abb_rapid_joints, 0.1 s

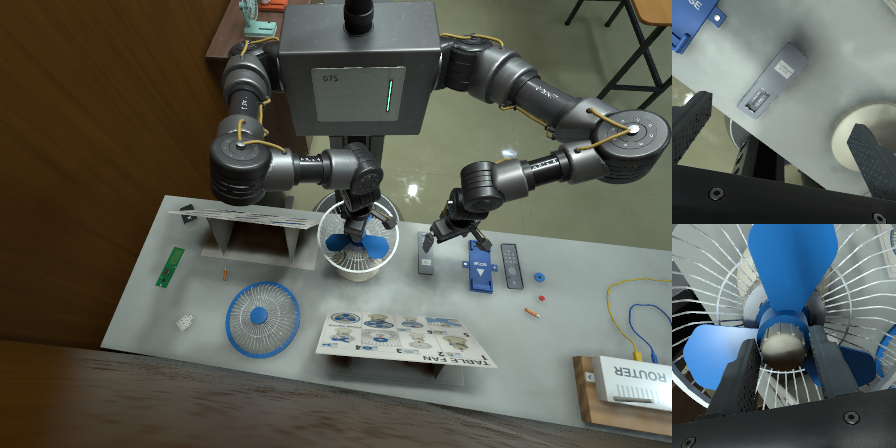R joints 105 -4 -107 114 -68 6 134, 382 6 258, 0 0 -100, 96 -29 0, 40. L joints 106 36 -121 132 -66 -4 -155, 400 250 233, 1 0 -100, 40 -92 1, 110. Torso joints 815. Base. Camera 762 -4 1095, -43 -6 -90, -3 100 -5
T_ROB_R: MoveAbsJ [104.9,-3.6,-106.9,114.4,-67.9,6.5,133.6], vmax, fine, tool0;
T_ROB_R: g_MoveTo 40.4;
T_ROB_L: MoveAbsJ [106.3,36.3,-120.5,132.0,-65.9,-4.1,-155.0], vmax, fine, tool0;
T_ROB_L: g_MoveTo 110.0;
Set_torso [814.6];
Set_base [0.0,0.0,0.0];

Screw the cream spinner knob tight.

T_ROB_R: MoveAbsJ [106.4,-4.0,-108.9,114.9,-65.3,6.8,104.7], vmax, fine, tool0;
T_ROB_L: MoveAbsJ [106.2,36.3,-120.6,132.0,-65.9,-4.3,-155.0], vmax, fine, tool0;
Set_base [0.2,0.0,0.0];
